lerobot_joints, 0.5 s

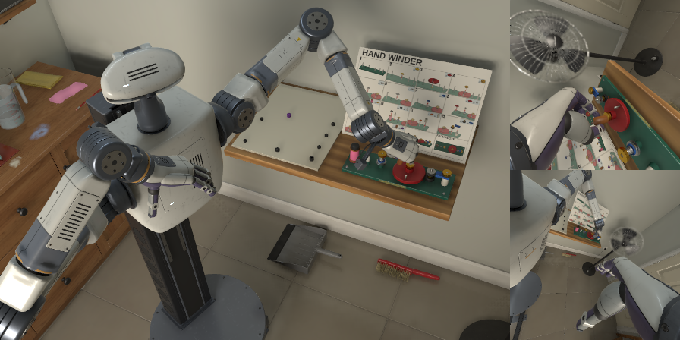R joints -67 130 126 118 -49 89 -172, 299 -118 458, -1 0 -100, 18 98 0, 96, tips 15 -12 123, 21 106 124, 4 106 125, -13 107 122, -28 104 102. L joints 2 108 -27 119 45 -64 50, 395 584 116, -28 54 -79, -95 -29 13, 6, tips 16 -32 124, 16 -60 125, 7 -45 64, -10 -43 57, -22 -42 52. Torso joints 695. Base. Camera 935 -439 1186, -55 46 -70, 70 71 -9
{"right_j1.pos": -66.6, "right_j2.pos": 129.7, "right_j3.pos": 126.1, "right_j4.pos": 118.2, "right_j5.pos": -48.6, "right_j6.pos": 88.6, "right_j7.pos": -172.2, "right_grip.pos": 100, "right_thumb_x.pos": 15.0, "right_thumb_y.pos": -12.0, "right_thumb_z.pos": 123.1, "right_index_x.pos": 21.1, "right_index_y.pos": 105.6, "right_index_z.pos": 124.2, "right_middle_x.pos": 4.0, "right_middle_y.pos": 106.3, "right_middle_z.pos": 125.3, "right_ring_x.pos": -12.5, "right_ring_y.pos": 106.7, "right_ring_z.pos": 121.6, "right_little_x.pos": -28.1, "right_little_y.pos": 104.4, "right_little_z.pos": 102.2, "left_j1.pos": 2.0, "left_j2.pos": 108.3, "left_j3.pos": -27.1, "left_j4.pos": 119.3, "left_j5.pos": 44.9, "left_j6.pos": -64.4, "left_j7.pos": 50.0, "left_grip.pos": 6, "left_thumb_x.pos": 15.8, "left_thumb_y.pos": -31.5, "left_thumb_z.pos": 124.0, "left_index_x.pos": 16.2, "left_index_y.pos": -59.5, "left_index_z.pos": 125.1, "left_middle_x.pos": 7.0, "left_middle_y.pos": -44.7, "left_middle_z.pos": 63.8, "left_ring_x.pos": -10.0, "left_ring_y.pos": -42.9, "left_ring_z.pos": 57.0, "left_little_x.pos": -21.8, "left_little_y.pos": -41.7, "left_little_z.pos": 51.8, "t1.pos": 694.8, "forward.pos": 0.0, "left.pos": 0.0, "turn_left.pos": 0.0}

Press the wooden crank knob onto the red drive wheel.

{"right_j1.pos": -66.6, "right_j2.pos": 129.7, "right_j3.pos": 126.1, "right_j4.pos": 118.2, "right_j5.pos": -48.5, "right_j6.pos": 88.6, "right_j7.pos": -172.2, "right_grip.pos": 100, "right_thumb_x.pos": 14.9, "right_thumb_y.pos": -12.0, "right_thumb_z.pos": 123.1, "right_index_x.pos": 21.1, "right_index_y.pos": 105.6, "right_index_z.pos": 124.3, "right_middle_x.pos": 3.9, "right_middle_y.pos": 106.3, "right_middle_z.pos": 125.3, "right_ring_x.pos": -12.6, "right_ring_y.pos": 106.7, "right_ring_z.pos": 121.6, "right_little_x.pos": -28.2, "right_little_y.pos": 104.3, "right_little_z.pos": 102.2, "left_j1.pos": -3.9, "left_j2.pos": 93.5, "left_j3.pos": -25.5, "left_j4.pos": 119.6, "left_j5.pos": 15.7, "left_j6.pos": -75.5, "left_j7.pos": 50.4, "left_grip.pos": 0, "left_thumb_x.pos": 15.8, "left_thumb_y.pos": -40.7, "left_thumb_z.pos": 121.9, "left_index_x.pos": 16.7, "left_index_y.pos": -51.5, "left_index_z.pos": 123.0, "left_middle_x.pos": 6.0, "left_middle_y.pos": -44.7, "left_middle_z.pos": 62.5, "left_ring_x.pos": -10.0, "left_ring_y.pos": -43.1, "left_ring_z.pos": 56.8, "left_little_x.pos": -21.5, "left_little_y.pos": -41.9, "left_little_z.pos": 50.8, "t1.pos": 694.8, "forward.pos": 0.0, "left.pos": -0.2, "turn_left.pos": 0.0}
